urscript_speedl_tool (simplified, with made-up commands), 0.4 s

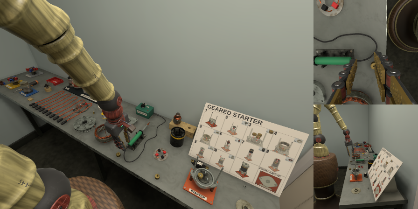R -140 583 471, 7 99 12, -50 14 -86, 34. Base. Camera 710, 1 60 80, 100 -2 0

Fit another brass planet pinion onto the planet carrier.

speedl(in_tool([-0.098, 0.032, 0.137, -0.26, 0.04, 0.00]), a=5)
rq_move(184)
set_base([0.000, 0.000, 0.000])
